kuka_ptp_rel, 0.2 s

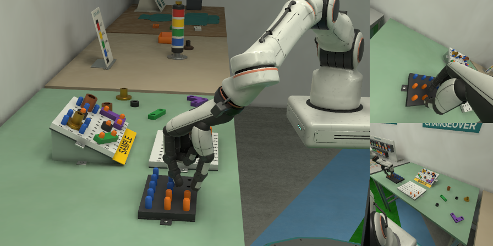R joints -61 59 48 -66 96 75, 533 580 68, -1 -1 -100, 83 -56 0, 7, tips 21 46 177, 22 87 178, 9 62 105, -14 57 94, -30 56 84. Torso joints 470. Camera 595 1799 591, -4 -95 -31, -100 3 3

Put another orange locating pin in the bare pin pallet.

PTP_REL {A1 -0.02, A2 0.14, A3 0.32, A4 0.14, A5 -0.45, A6 0.48}
GRIP(6.9)
